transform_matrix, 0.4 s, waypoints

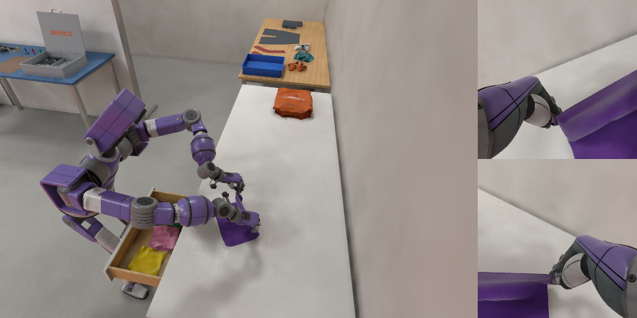R 747 15 906, 11 24 -96, 98 14 15, 0, tips 15 43 124, 22 49 125, 7 49 126, -13 47 122. L 630 188 907, 24 6 -97, -80 -55 -23, 0, tips 4 -53 119, 20 -41 122, 9 -58 129, -12 -47 122. Base. Camera 869 -733 1956, -19 73 -66, 96 27 2
right matrix: -0.174 0.978 0.114 0.747 0.959 0.142 0.244 0.015 0.222 0.151 -0.963 0.906; gripper: 0.000; thumb: 0.015 0.043 0.124; index: 0.022 0.049 0.125; middle: 0.007 0.049 0.126; ring: -0.013 0.047 0.122
left matrix: 0.546 -0.804 0.235 0.630 -0.834 -0.549 0.058 0.188 0.082 -0.228 -0.970 0.907; gripper: 0.000; thumb: 0.004 -0.053 0.119; index: 0.020 -0.041 0.122; middle: 0.009 -0.058 0.129; ring: -0.012 -0.047 0.122
base: 0.000 0.000 0.000

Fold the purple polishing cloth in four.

right matrix: -0.153 0.978 0.143 0.719 0.958 0.111 0.266 -0.003 0.244 0.178 -0.953 0.889; thumb: 0.020 0.078 0.104; index: 0.019 0.026 0.114; middle: 0.005 0.037 0.119; ring: -0.013 0.048 0.122
left matrix: 0.560 -0.787 0.259 0.602 -0.823 -0.563 0.071 0.171 0.090 -0.254 -0.963 0.890; thumb: 0.019 -0.079 0.105; index: 0.019 -0.028 0.114; middle: 0.005 -0.038 0.119
base: 0.000 0.001 0.000
